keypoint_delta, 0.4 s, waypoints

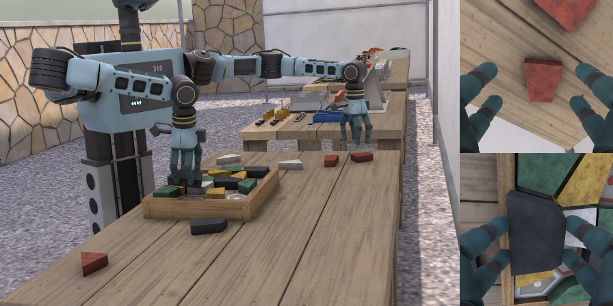R -136 351 1425, -5 98 20, 22 -18 96, 48, tips 19 -31 131, 19 33 131, -19 33 131, -19 -33 131. L 393 381 1878, -1 100 -1, -29 0 96, 70, tips 19 43 131, 19 -43 131, -19 -43 131, -19 43 131. Base. Camera 464, -2 21 98, 100 7 0

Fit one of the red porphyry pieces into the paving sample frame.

R507501505503497516500502486t500506499i500491498m500491498r500509498 L521530515506500508499500497t500500500i500499500m500500500r500501500
